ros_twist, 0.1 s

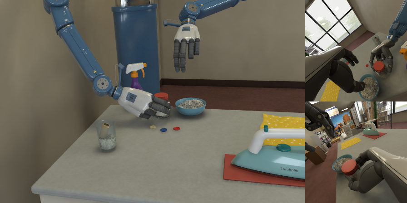R 567 -273 928, -12 81 -57, 99 15 0, 63, tips 20 24 177, 34 107 178, 9 108 178, -14 61 79, -31 60 72. L 584 -164 1094, 17 -15 -97, -72 66 -23, 80, tips 21 -15 177, 34 -117 178, 9 -117 178, -14 -57 94, -30 -56 85. Camera 1717 -979 1468, -81 47 -36, 52 85 -5

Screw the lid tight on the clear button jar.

right_twist: {linear: {x: -0.053, y: 0.021, z: 0.002}, angular: {x: -0.01, y: 0.03, z: 0.56}}
right_gripper: {position: 0.048}
right_thumb: {thumb_x: 0.000, thumb_y: 0.000, thumb_z: 0.000}
right_index: {index_x: 0.000, index_y: 0.000, index_z: 0.000}
right_middle: {middle_x: 0.000, middle_y: 0.000, middle_z: 0.000}
right_ring: {ring_x: 0.000, ring_y: 0.000, ring_z: 0.000}
right_little: {little_x: 0.000, little_y: 0.000, little_z: 0.000}
left_twist: {linear: {x: -0.016, y: 0.174, z: 0.119}, angular: {x: -0.25, y: -0.27, z: 0.01}}
left_gripper: {position: 0.080}
left_thumb: {thumb_x: 0.000, thumb_y: 0.000, thumb_z: 0.000}
left_index: {index_x: 0.000, index_y: 0.000, index_z: 0.000}
left_middle: {middle_x: 0.000, middle_y: 0.000, middle_z: 0.000}
left_ring: {ring_x: 0.000, ring_y: 0.000, ring_z: 0.000}
left_little: {little_x: 0.000, little_y: 0.000, little_z: 0.000}
